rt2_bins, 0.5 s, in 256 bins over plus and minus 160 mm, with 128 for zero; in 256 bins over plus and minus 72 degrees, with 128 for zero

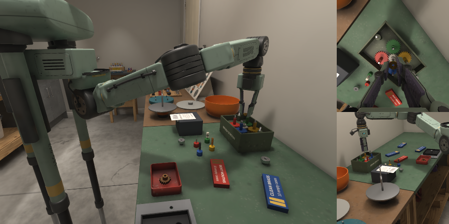R 811 13 140, 0 0 -100, 71 -70 0, 19. Base. Camera 431 -610 382, 9 93 -35, 99 -10 -2

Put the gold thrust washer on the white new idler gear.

0 127 128 101 128 128 128 254 128 128 128
